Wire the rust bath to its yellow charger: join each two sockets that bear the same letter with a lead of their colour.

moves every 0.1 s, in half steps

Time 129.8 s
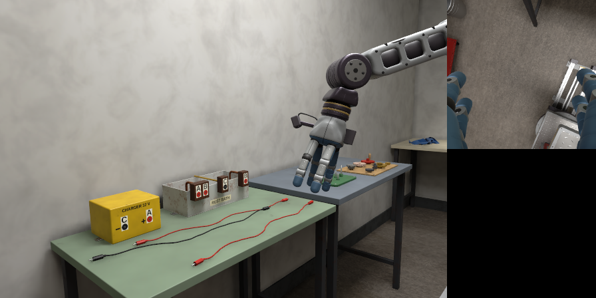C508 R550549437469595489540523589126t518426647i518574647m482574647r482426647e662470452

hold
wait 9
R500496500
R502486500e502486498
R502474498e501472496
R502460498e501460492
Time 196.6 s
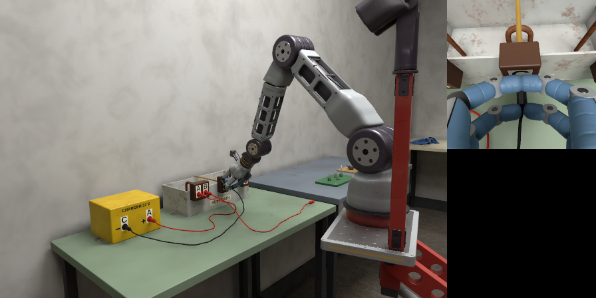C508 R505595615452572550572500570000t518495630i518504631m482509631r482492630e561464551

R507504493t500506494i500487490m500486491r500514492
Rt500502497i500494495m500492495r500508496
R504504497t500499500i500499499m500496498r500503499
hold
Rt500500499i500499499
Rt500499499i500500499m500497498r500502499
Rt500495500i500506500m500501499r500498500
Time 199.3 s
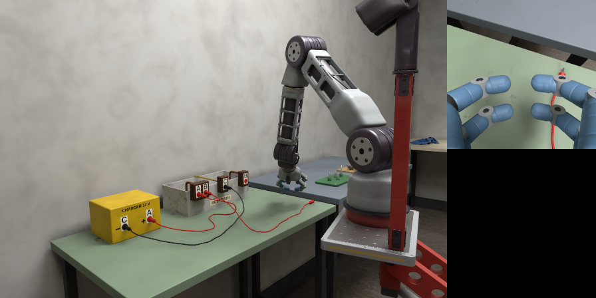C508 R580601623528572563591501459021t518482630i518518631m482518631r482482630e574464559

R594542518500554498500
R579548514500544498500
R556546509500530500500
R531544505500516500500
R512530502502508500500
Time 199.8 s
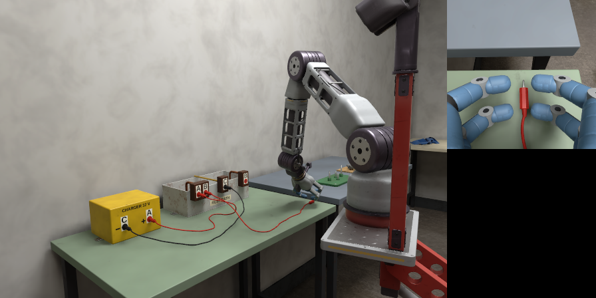C508 R598612626548572550572500431021t518482630i518518631m482518631r482482630e577475571

R502516500
hold
hold
hold
R497502494498496500500
R494506491498494500500
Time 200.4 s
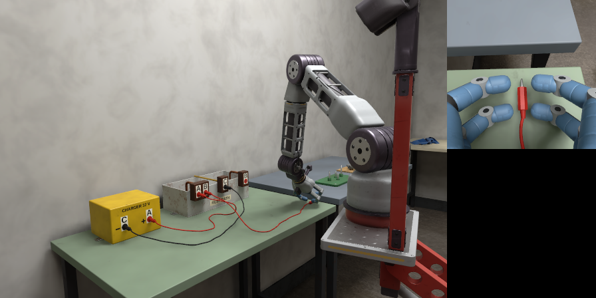C508 R598614625548572550572500430021t518482630i518518631m482518631r482482630e576477572

R494510491
R497512496
R500512500
R500510500
hold
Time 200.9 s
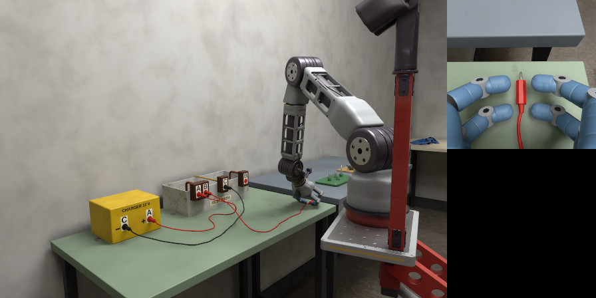C508 R597617624548572551573500432021t518482630i518518631m482518631r482482630e575479573

hold
Rt500502500i500498500m500498500r500501500
Rt500505500i500495500m500495500r500505500
Ri500495500
Rt500504500i500495500m500495500r500505500
Rt500503500i500495500m500495500r500505500
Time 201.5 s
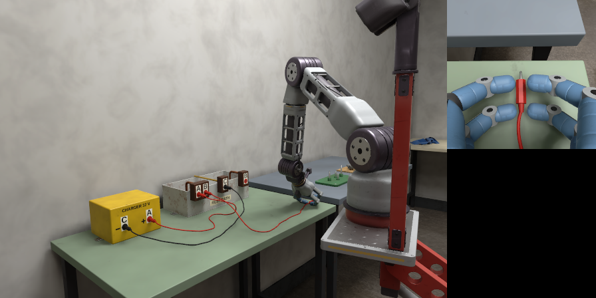C508 R597617624547572551573500432011t518487630i518513631m482513631r482487630e575479573

Rt500503500i500495500m500495500r500505500
Rt500503500i500495500m500495500r500505500
Rt500504500i500495500m500495500r500505500
Rt500504500i500495500m500500499r500500499
Rt500504500i500495500m500500499r500500499
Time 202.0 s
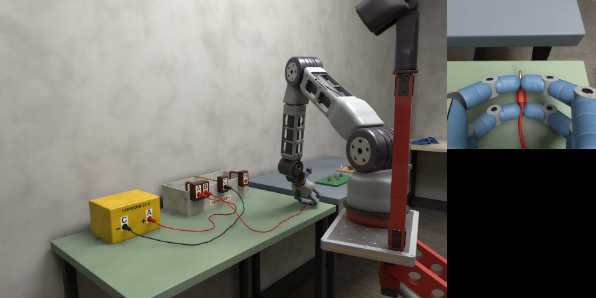C508 R597617624547572551573500432000t518492631i518506631m482509632r482491631e575479573

Rt500504500i500494500
Rt500505500i500494499
Rt500506499
Rt500506499
Rt500504496i500492495m500495498r500504498
Rt500510491i500482487m500486492r500514492
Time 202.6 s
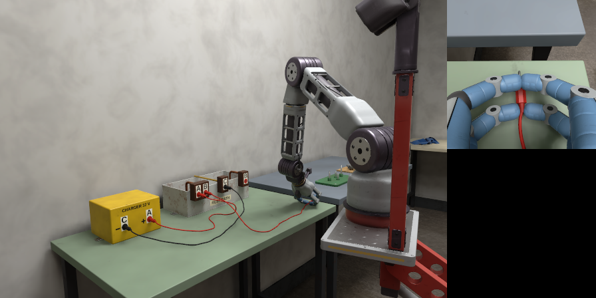C508 R597617624547572551573500432000t518494633i518506634m482509631r482490631e575479573

Rt500517485i500473477m500477483r500523483
R498498500t500521482i500468470m500471476r500529476
R492482501500494500500i500469471
R480464503500486500500i500469472
R459456507502468500500
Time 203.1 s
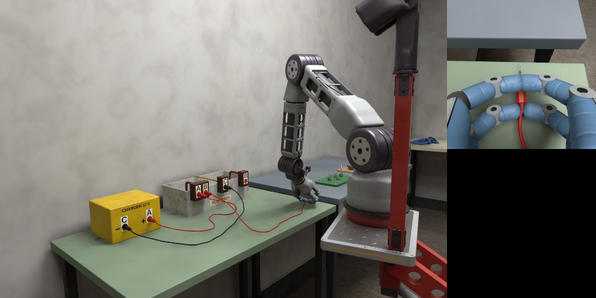C508 R595614625545572553576500435000t518495631i518504632m482509631r482491631e575476571

R437460510502452498500
R427466510502442498500
R425470510502440500500
R424472508502440500500
R424474506500440500500
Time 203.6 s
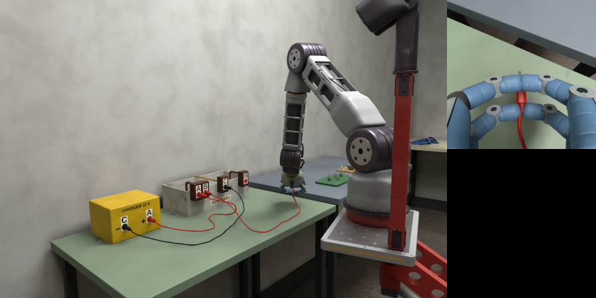C508 R576605628516571569598500478000t518495631i518504632m482509631r482491631e576468564

R424474508500440500500
R426474506500440500500
R424474506500440500500
R424476506498440500500
R422478508498438500500
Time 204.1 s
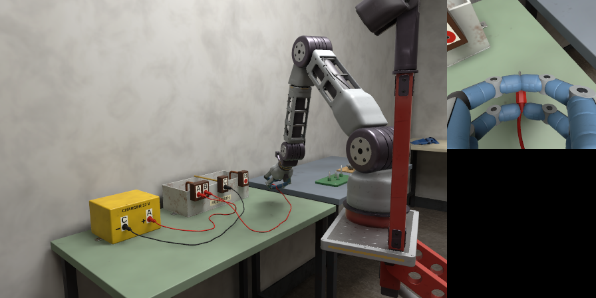C508 R555598629478571567595499532000t518495631i518504632m482509631r482491631e580463560

R423478512498440500500
R430486515498448500500
R436492518500458500500
R449500522500474500500
R461502522500488500500
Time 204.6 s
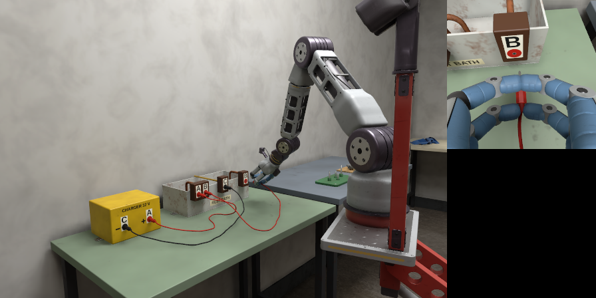C508 R537595633454572552574499567000t518495631i518504632m482509631r482491631e580464562

R478502514
R493502505
hold
hold
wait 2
R498500502
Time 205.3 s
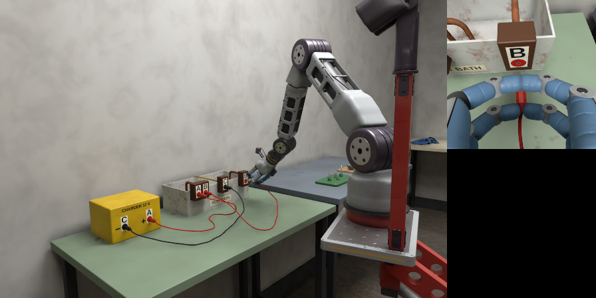C508 R534595635453572551573500568000t518495631i518504632m482509631r482491631e579465563

R495498505
R493498505
R493498505
R493500507
R491500507
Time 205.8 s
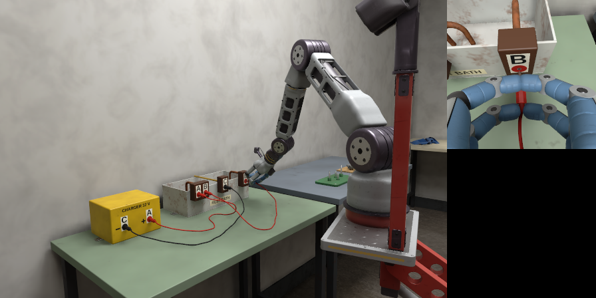C508 R532595636453572551573500568000t518495631i518504632m482509631r482491631e579466563

R491500507
R491500507
R495500505
hold
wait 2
R497500505
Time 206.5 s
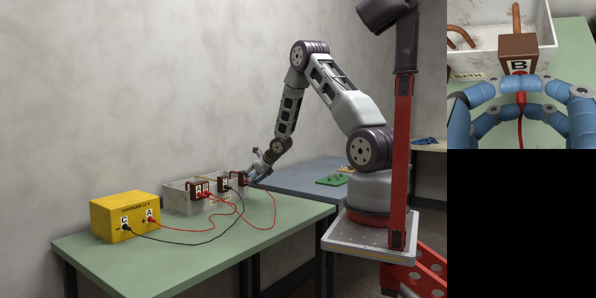C508 R531595638453572551573500568000t518495631i518504632m482509631r482491631e578466563

R493500507
R491498509500500502500
R489498510
R490498512
R486500512
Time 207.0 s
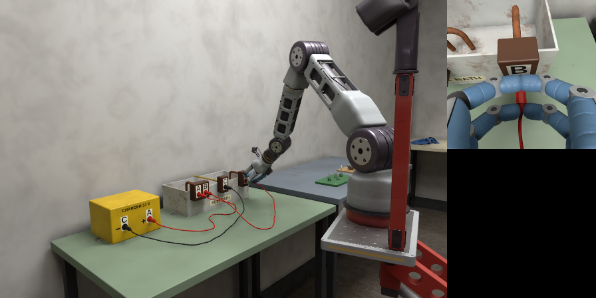C508 R530595639453572551573500568000t518495631i518504632m482509631r482491630e577467564

R484498515
R484498515
R484498517r500529477
R481498519
R477496522
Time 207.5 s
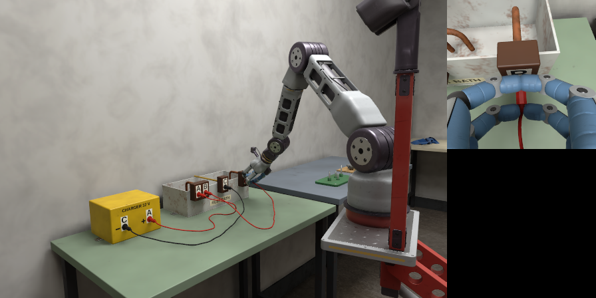C508 R529596640453573550574500568000t518495631i518504632m482509630r482490630e577467564

R500498500502500502500m500471477r500529478
hold
Rm500471476
Rm500471475r500529476
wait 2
R502500498
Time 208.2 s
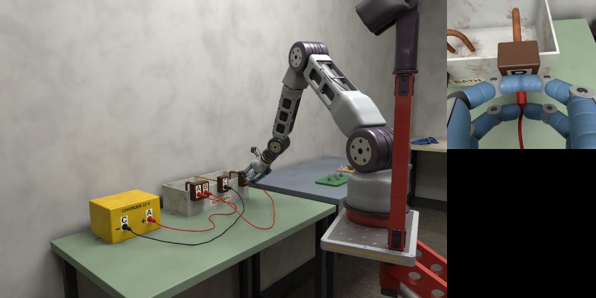C508 R529595639453572551574500568000t518495631i518504632m482509631r482491631e577467564

R505500495
R505500495
hold
Rr500527477
hold
R500500500
Rt500520483i500470472
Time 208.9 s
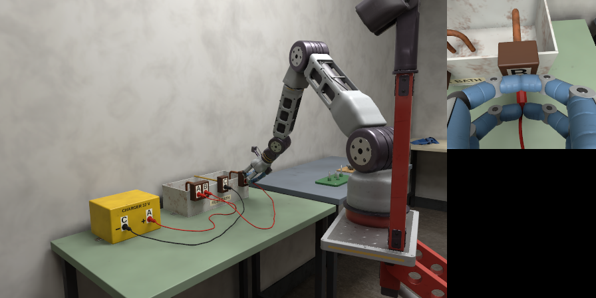C508 R529595639453572551574500568000t518495631i518504632m482509631r482492630e577466563

Rt500519483i500471472
Rt500518483
Rt500517483i500472472
Rt500512487i500479479m500476480r500522482
Rt500500495i500496492m500490492r500509493
Rt500488500i500513499m500503498r500496499
Rt500486502i500517502m500506499r500492500
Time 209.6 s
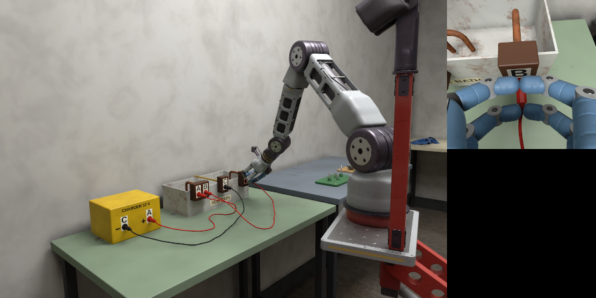C508 R529595639453572551574500568005t518488628i518509628m482509630r482491629e577466563

Rm500507500r500491501
Rt500496501i500507502m500505501r500495501
Rt500501501i500501501
Rt500500501i500501500m500502500r500498500
R507488493t500498500i500502500m500504500r500496500
R516470485t500499500i500501500m500502501r500498501
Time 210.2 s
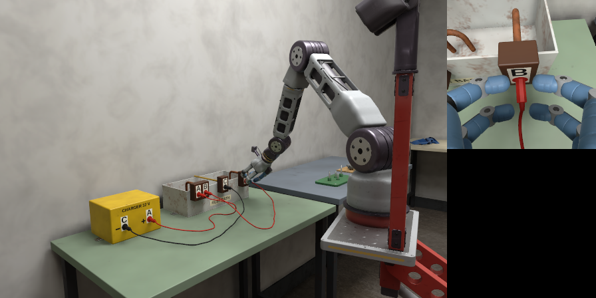C508 R530594639453572551574500568024t518480631i518520631m482517630r482483630e578466563

R526446474t500497500i500503500m500505500r500496500
R535430466498500498500t500499500i500501500m500502500r500498500
R540420461t500497500i500503500m500505500r500495500
R542422459497500496500t500500499i500500499m500501500r500499500
R538432462t500497500i500503500m500504500r500496500
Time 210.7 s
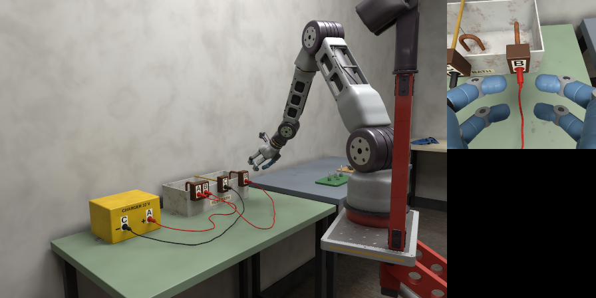C508 R539576630454573550573500568029t518477630i518523631m482522631r482478631e587451549

R533442468498500498500t500501500i500499500m500501500r500499500
R523456480498500498500t500497500i500503500m500504500r500496500
R512468488t500494500i500506500m500506500r500494500
R505482495t500492501i500508500m500507500r500493500
Rt500495500
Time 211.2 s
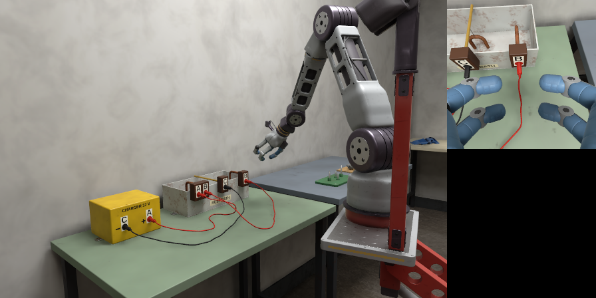C508 R544565625454574550573500568041t518471631i518528631m482528631r482472631e592444538

Rr500497500
hold
hold
hold
hold
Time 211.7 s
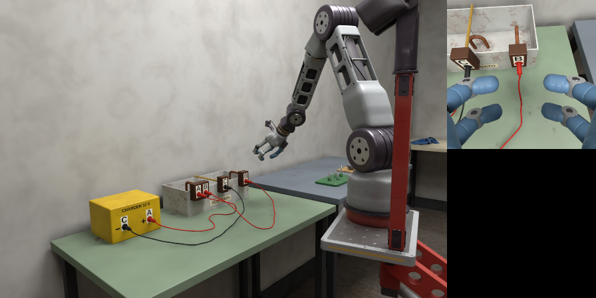C508 R544565625454574549573500568046t518469630i518531631m482530631r482469631e592444538

hold
hold
hold
hold
hold
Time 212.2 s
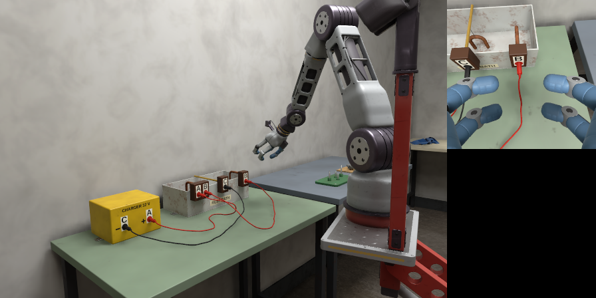C508 R544565625454574549573500568046t518469630i518531631m482531631r482469631e592444538

done
